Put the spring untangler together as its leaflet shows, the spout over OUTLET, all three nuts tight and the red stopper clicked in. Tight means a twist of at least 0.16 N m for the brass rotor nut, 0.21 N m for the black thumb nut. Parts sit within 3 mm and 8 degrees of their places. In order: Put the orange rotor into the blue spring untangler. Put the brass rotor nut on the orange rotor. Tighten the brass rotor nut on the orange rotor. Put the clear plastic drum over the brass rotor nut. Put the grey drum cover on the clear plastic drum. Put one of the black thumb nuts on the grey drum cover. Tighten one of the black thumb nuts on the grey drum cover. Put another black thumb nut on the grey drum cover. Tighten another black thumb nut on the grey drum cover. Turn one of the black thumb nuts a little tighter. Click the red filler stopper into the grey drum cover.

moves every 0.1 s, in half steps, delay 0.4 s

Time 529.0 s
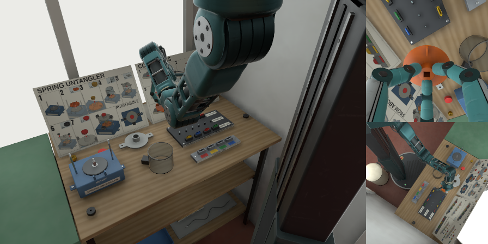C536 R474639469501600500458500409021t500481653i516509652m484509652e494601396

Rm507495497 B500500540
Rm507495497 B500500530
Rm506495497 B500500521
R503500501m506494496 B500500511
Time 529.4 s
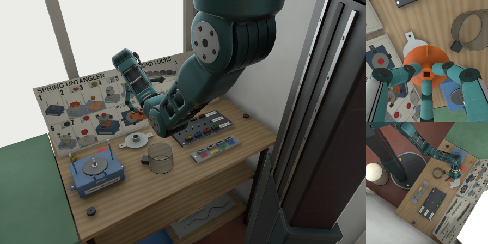C536 R454639456500600500475500403021t500481652i516509652m484509652e487601388

Rm506494496 B505500504
Rm506494497 B517500500
Rm506495497 B531500499
Rm506495497 B538500499
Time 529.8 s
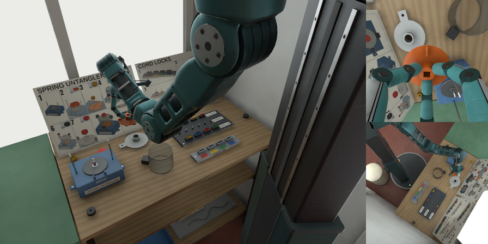C536 R445639449500600500483500402021t500481653i516509652m484509653e485601385

Rm506494497 B534500500
Rm506494497 B521500500
R507496501500502500500m506494497
Rm506494497
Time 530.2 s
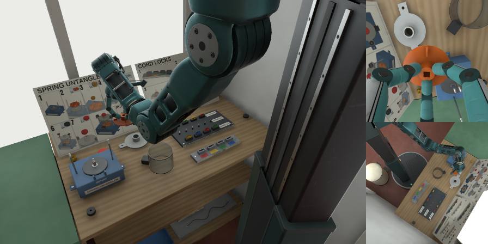C536 R438639448499600500483500401021t500481653i516509652m484509652e474601384

R516494501m506494497
Rm506494497
Ri493495497m506494497
Ri493495497m506494497
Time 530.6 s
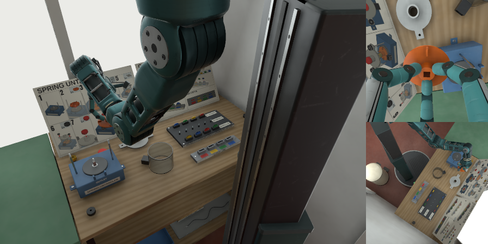C536 R428640448501600500482500402021t500481652i516509652m484509652e468601384

Rm506494497
Ri493495496m506494497
Ri493495496m506494497
Rt500507497i493495496m506494497
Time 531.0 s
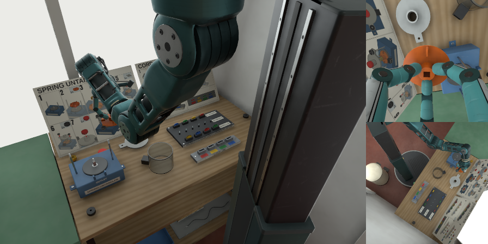C536 R429639448500600500482500402021t500481652i516509652m484509652e469601384

R495500494500498500500i493495497m506494497
R489498477500492500500i493495497m506494497
R482494453500484500500i493495497m506494497
R476488425500474500500i493495496m506494497
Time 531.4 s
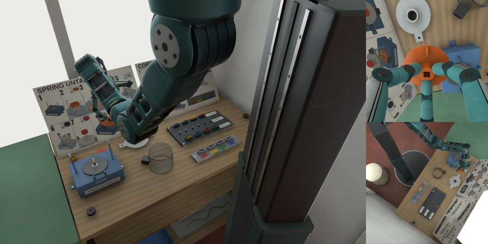C536 R430639448500600500482500402021t500481653i516509652m484509652e469601384

R470486408499468498500i493495496m506494497
R467486403499464498500i493495496m507494497
R466492410497466499500t500508497i492494496m508493496
R471504425498472501500t500509496i491494495m509493495
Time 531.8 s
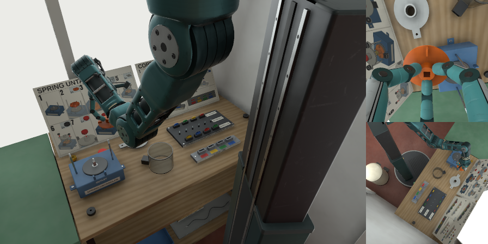C536 R427638442500600500490500401021t500481652i516509652m484509652e469604379

R480520443498478501500i490493495m509492495
R487540458498478501500t500507497i493495496m507494496
R491558471498482501500t500506497i494495497m506494497
R494572483498490501500i494495497m506494497
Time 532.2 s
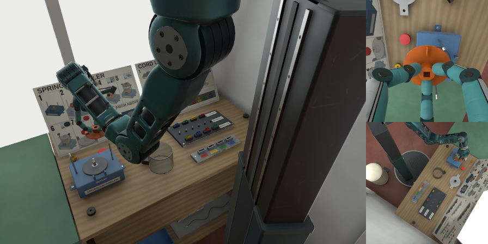C536 R420636422501600500515500401021t500481652i516509652m484509653e471608370

R497574495t500507497i493495497m506494497
R499560498500500500500t500508497i492494496m507493496
R500540500t500509496i491494495m509493495
R500516500t500508496i491494495m509493495
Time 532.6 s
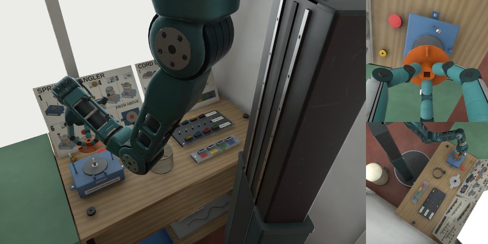C536 R417646414500600500528500404021t500481652i516509652m484509653e475611364

Rt500506498i493495497m506494497
Rt500506497i494495497m506494497
Ri494495497m506494497
Ri493495497m506494497
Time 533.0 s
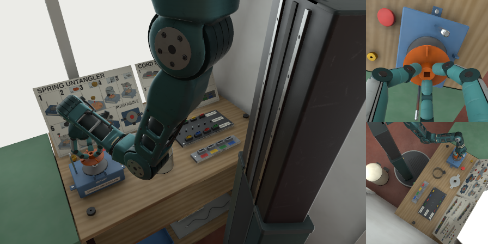C536 R417657414501600499529499404021t500481652i516509652m484509652e477612363

R500500500500506500500i493495497m506494497
R500498500501514502500i493495497m506494497
R500496500499520503500i493495497m506494497
R500496500499524503500i493495497m506494497
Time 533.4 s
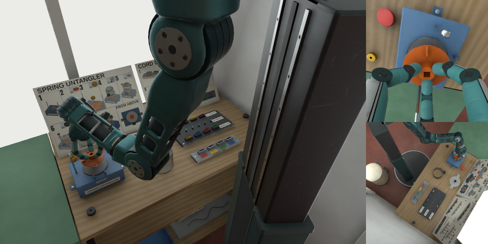C536 R417657414500600500529499404021t500481652i516509652m484509653e477612363

R503496501499524503500i493495496m506494496
R502496499499520503500i493495496m506494496
R500498500500514500500i493495496m506494496
R500498500500510500500i494495497m506494497
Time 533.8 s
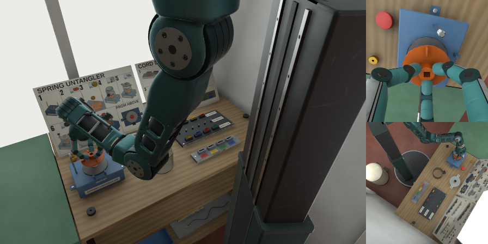C536 R417656414499600499518499402021t500481652i516509652m484509653e476611363

Ri494495497m506494497
Ri494495497m506494497
Ri494495497m506494497
Ri494495497m506494497
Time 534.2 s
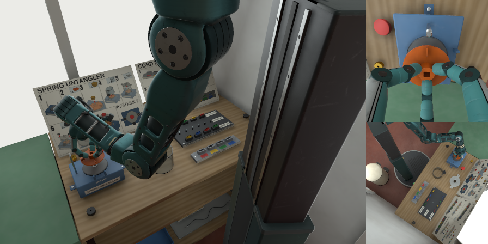C536 R417656414498600499505499400021t500481652i516509652m484509652e475611364

R500502500t500506498i494495497m506494497
R499506498i494495497m506494497
R499510498i494495497m506494497
R500512500i494495497m506494497
R500512500i494495497m506494497
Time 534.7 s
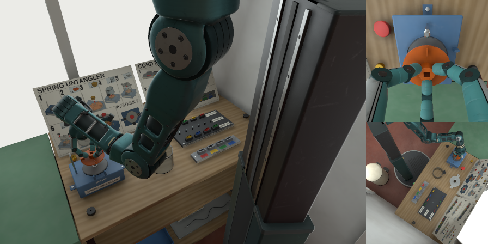C536 R417656414498600499504499400021t500481652i516509652m484509652e475611364

R502512499i494495497m506494497
R502512499i494495497m506494497
R500510500i494495497m506494497
R500510500i494495497m506494497
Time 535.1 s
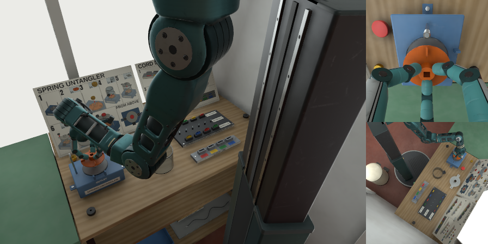C536 R417658414498600499504499400021t500481652i516509652m484509652e475611364

R500510500i494495497m506494497
R500512500i494495497m506494497
R500512500i494495497m506494497
R500512500i494495497m506494497
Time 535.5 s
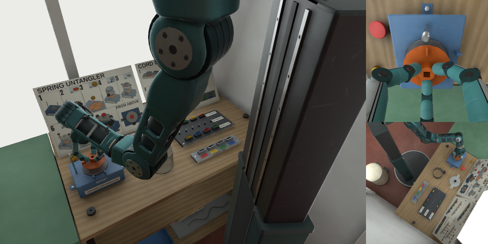C536 R417660414498600499504499400021t500481652i516509652m484509652e476611363

R500510500i494495497m506494497
R500510500i494495497m506494497
R500512500i494495497m506494497
R500510500i494495497m506494497
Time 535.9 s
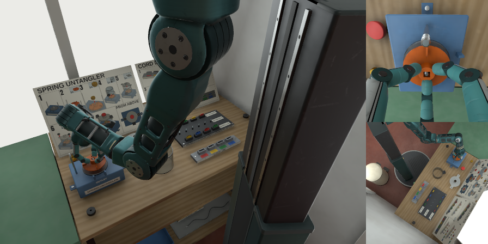C536 R417663414498600499504499400021t500481652i516509652m484509652e476612363

R500508500i494495497m506494497
R500506500i494495497m506494497
Ri494495497m506494497
Rt500507497i493494496m507493496
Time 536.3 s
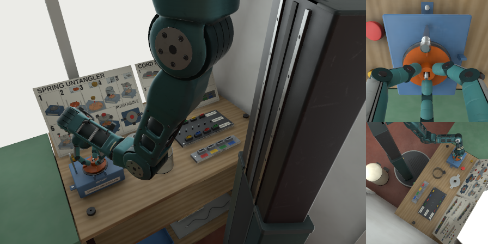C536 R417665414498600499504499400021t500481652i516509652m484509653e476612363

Rt500508496i491494495m508492495
Rt500507497i493495496m507493496
R500502500499502498500t500502499i497498499m503498499
Rt500499500i501500500m499500500
R500500500500508500500t500498500i501501500m499501500
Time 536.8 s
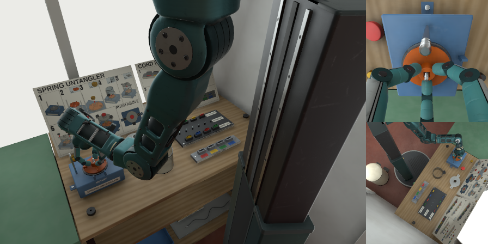C536 R417666414498600499504499400021t500481652i516509652m484509652e476612363

R500500500500514500500t500498500i502501500m498501500
R500492500500518500500t500498500i502501500m498501500
R500480500500518500500t500495500i504503500m495503500
R496464502500524500500t500494500i505503500m494503500
R493452503500532500500
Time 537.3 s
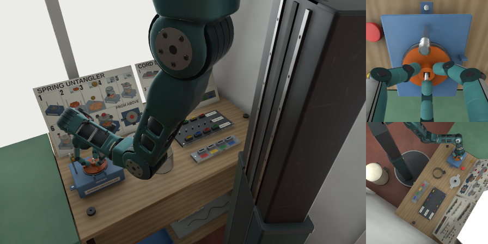C536 R417666414498600499500499400024t500479652i517510652m483510653e475611363

R478438515500532500500
R464430526499528498500
R449424537499518498500
R441422544
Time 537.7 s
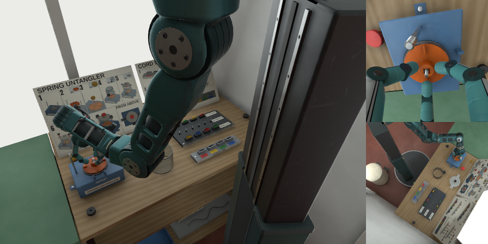C536 R417661414498600500484499401035t500474652i521512652m478513653e472610365

R437422545499500498500i501500500
R437424545
R437424545499500498500
R437424545
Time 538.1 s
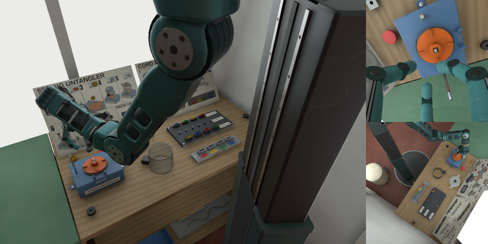C536 R409646420498600500467499406038t500473652i523513652m476514653e458600373

R439430544
R444438540502500499500
R460462528
R478488515
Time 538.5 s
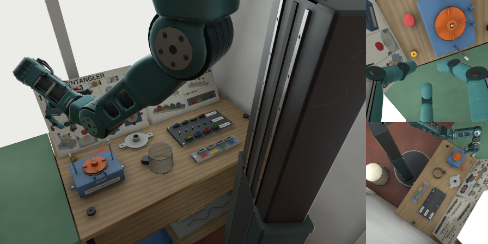C536 R396630430500600499467499406038t500473652i524514652m476514653e444584382

R492504506
R496506502
R500506500
hold
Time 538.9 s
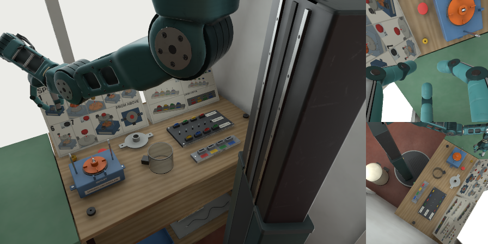C536 R386620437501600499467499406038t500473652i524514652m476514653e436568387

hold
hold
R499502498
R499510498e500508500
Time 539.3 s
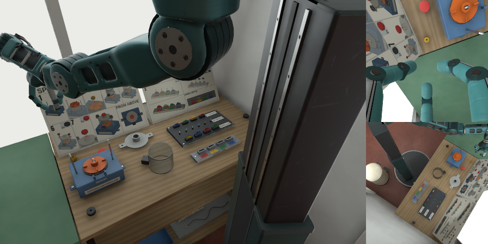C536 R385621437500600499467500406038t500473652i524514652m476514653e436567387

R500518500e500520500
R500530500e501532502
R500538500e500540500
R500546500e500544500
R500554500e500546500
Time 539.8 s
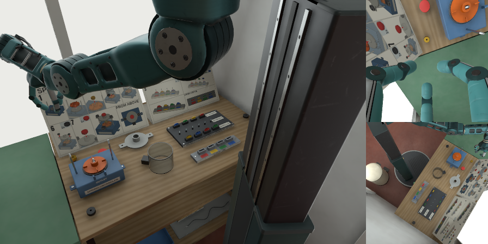C536 R385622437500600500467500406038t500473652i524514652m476514653e436569387

R500554500e500546500
R500550500e500546500
R500546500e500546500
R500544500e500546500
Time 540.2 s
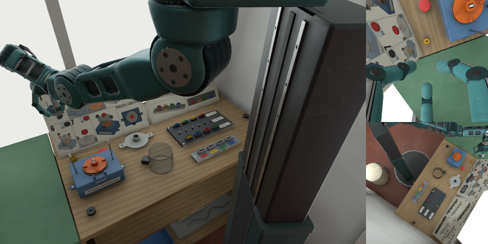C536 R385631437500600500467500406038t500473652i524514652m476514653e436578387

R500542500e500546500
R500544500e500546500
R500546500e500546500
R500550500e500546500
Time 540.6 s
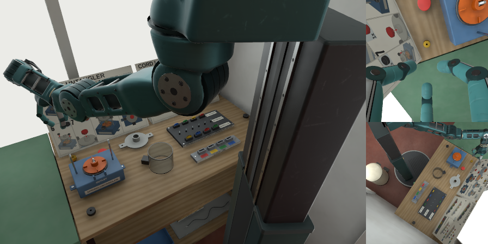C536 R385642437500600500467500406038t500473652i524514652m476514653e436588387

R500548500e500546500
R500544500e500546500
R500542500e500546500
R500544500e500546500
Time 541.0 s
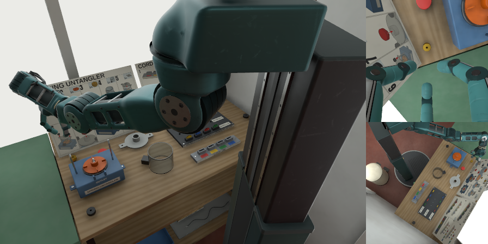C536 R385651437500600500467500406038t500473652i524514652m476514653e436598387

R502546499e500546500
R500544500e500544500
R500542500e500544500
R500544500e500544500
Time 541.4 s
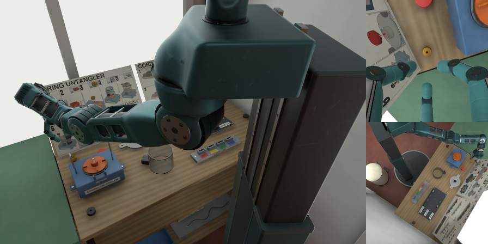C536 R385661437500600500467500406038t500473652i524514652m476514653e436607387

R499542498e500544500
R499534498e500544500
R500524500e500536500
R500512500
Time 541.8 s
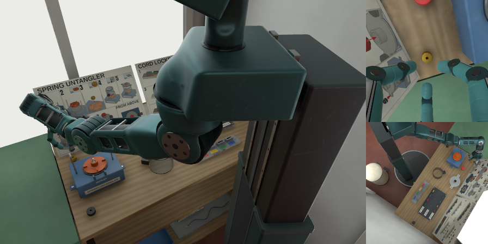C536 R385670437500600500467500406038t500473652i524514652m476514653e436617387

hold
hold
R502510499
R503522501
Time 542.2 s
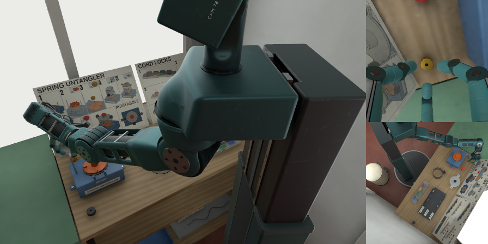C536 R385677437500600500467500406038t500473652i524514652m476514653e436624387

R503530501
R500534500
R500528500
R500518500
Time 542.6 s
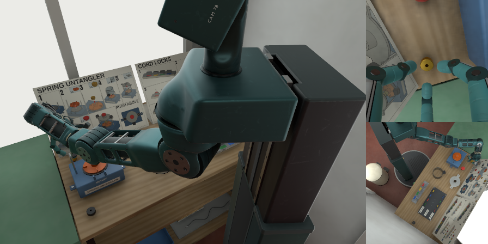C536 R385678437500600500467500406038t500473652i524514652m476514653e436624387

R500510500
hold
hold
hold
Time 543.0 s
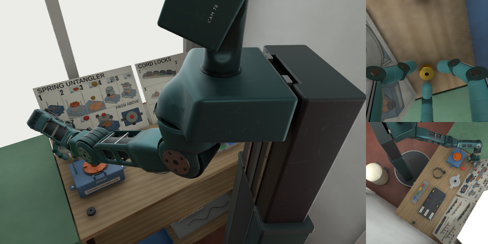C536 R385684437500600499467500406038t500473652i524514652m476514653e436624387

Rt500504500i496498500m505497500
hold
Rt500504500
Rt500504500i496498500m505497500
Rt500504500i496498500m505497500
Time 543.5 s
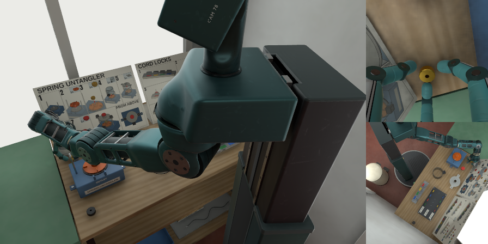C536 R385685437500600500467500406037t500473652i523513652m477513653e436624387

Rt500504500i496498500m505497500
Rt500504500i496498500m503499499
Rt500502499i497498499m504498498
Rt500506497i492495496m509495495
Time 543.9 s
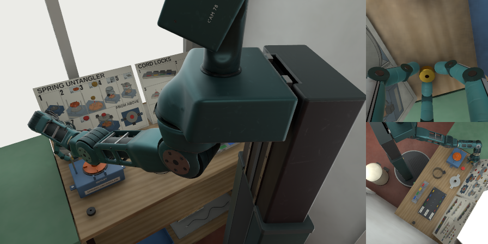C536 R385685437500600500467500406025t500479652i518511652m483510653e436624387

Rt500508496i488493494m513492493
Rt500507497i491495495m510494495
hold
hold
R500496500
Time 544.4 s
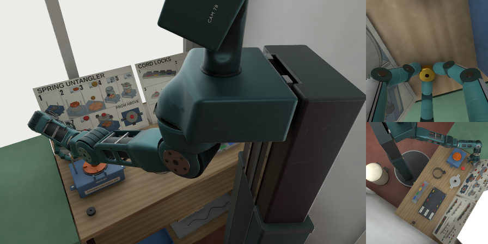C536 R385685437500600500467500406022t500480652i517510652m484509652e436624387

R500492500e502500499
R500482500e502490499
R500474500e502476499
R500464500e502468499
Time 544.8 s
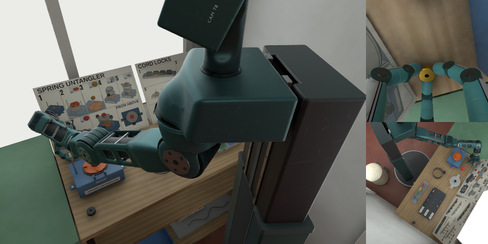C536 R385685437500600500467500406021t500481652i517510652m485509652e436624387

R502458499e502468499
R501456497e502466499
R499458498e502464499
R498464501e500464500
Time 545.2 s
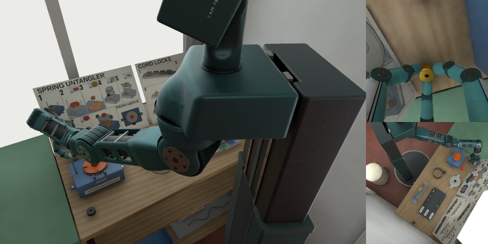C536 R385681437500600500467500406021t500481652i517510652m485509652e436620387

R500470500e502468499
R500468500e502466499
R500466500e502466499
R500464500e502466499
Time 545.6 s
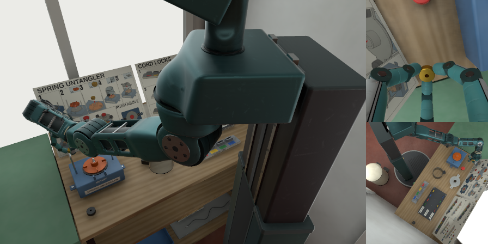C536 R385672437500600500467500406021t500481652i517510652m485509652e436613387

R500466500e502466499
R500466500e502466499
R500464500e502466499
R500466500e502466499
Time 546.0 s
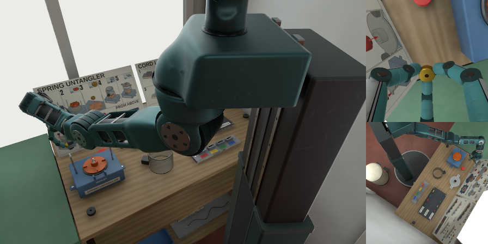C536 R385665437500600500467500406021t500481652i517510652m485509652e436606387

R500468500e502466499
R500468500e502466499
R500464500e502466499
R500466500e502466499
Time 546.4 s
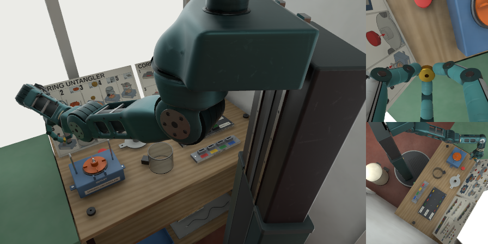C536 R385657437500600500467500406021t500481652i517510652m485509652e436598387

R500468500e502466499
R500466500e502466499
R500464500e502466499
R500466500e502466499
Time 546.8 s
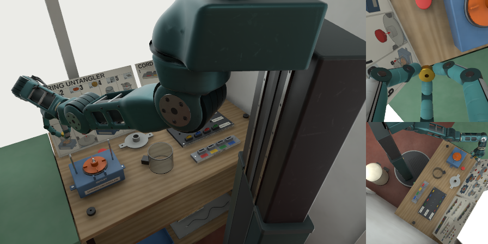C536 R385650437500600500467500406021t500481652i517510652m485509652e436591387

R500466500e502466499
R500466500e502468499
R500468500e502468499
R500468500i492494496m508495496e502468499
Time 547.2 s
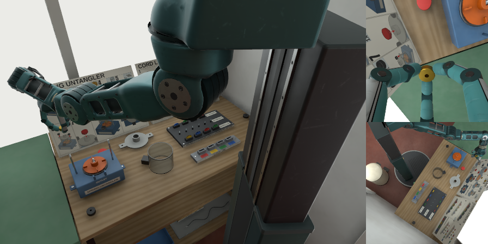C536 R385643437500600500467500406021t500481652i517510652m485509652e436584387

R500468500e502468499
R500468500e502468499
R499468498e502468499
R499468498e503468496
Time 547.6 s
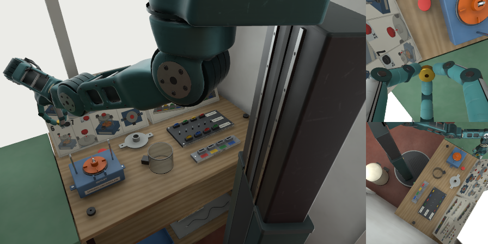C536 R385637437500600500467500406021t500481652i517510652m485509652e436577387

R500466500e502468499
R502468499e502468499
R502466499e502466499
R500464500e502464499
